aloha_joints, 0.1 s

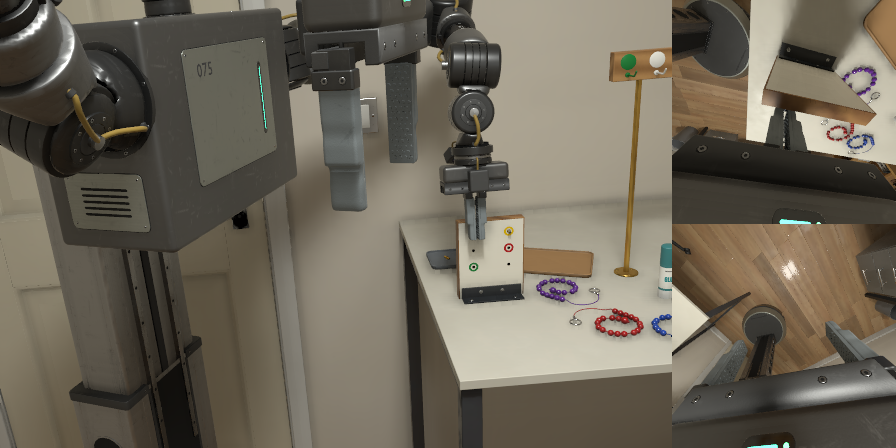R joints -28 141 43 109 -76 42 145, 453 -358 428, 0 0 -100, 0 -100 0, 110. L joints 104 56 -119 131 -63 -6 95, 400 311 137, 7 -15 -99, 92 39 0, 4. Torso joints 886. Base. Camera 593 -773 536, -37 87 -32, 93 36 -8
[1.814, 0.980, -2.073, 2.294, -1.093, -0.109, 1.650, 0.04, -0.483, 2.466, 0.759, 1.895, -1.329, 0.734, 2.538, 1.00, 0.886, 0.000, 0.000, 0.000]

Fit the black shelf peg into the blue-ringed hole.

[1.815, 0.988, -2.074, 2.297, -1.095, -0.110, 1.645, 0.04, -0.482, 2.466, 0.759, 1.896, -1.329, 0.734, 2.539, 1.00, 0.886, 0.000, 0.000, 0.000]
